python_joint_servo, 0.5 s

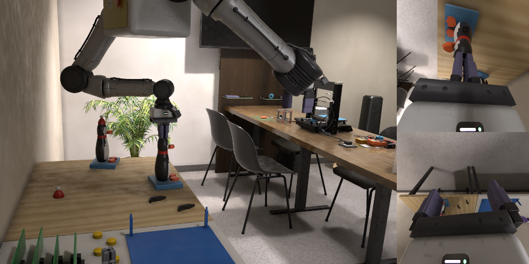R joints 46 20 -56 87 48 -100 51, 536 -103 1136, 0 0 -100, 0 -100 0, 94. L joints -35 18 -25 130 0 -91 116, 138 176 1002, 0 0 -100, -100 8 0, 7. Torso joints 653. Base. Camera -377 -1110 1323, 45 87 -22, 89 -45 4
right.servo_j([0.808, 0.354, -0.984, 1.520, 0.840, -1.739, 0.884])
right.gripper.move(0.094)
left.servo_j([-0.611, 0.323, -0.432, 2.270, -0.007, -1.589, 2.021])
left.gripper.move(0.007)
torso.move(0.653)
base.move(0.000, 0.000, 0.000)

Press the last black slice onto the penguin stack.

right.servo_j([0.808, 0.355, -0.983, 1.524, 0.841, -1.743, 0.885])
left.servo_j([-0.611, 0.320, -0.431, 2.253, -0.007, -1.574, 2.017])
left.gripper.move(0.000)
torso.move(0.652)
